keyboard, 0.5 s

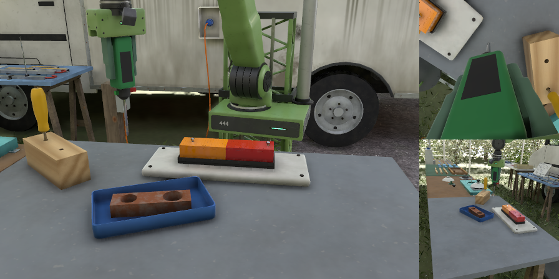R -192 155 800, -1 100 0, -71 0 -71, 41. Base. Camera 383, 0 35 94, 100 1 0

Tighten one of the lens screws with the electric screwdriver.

> d113 r1 w20 x10
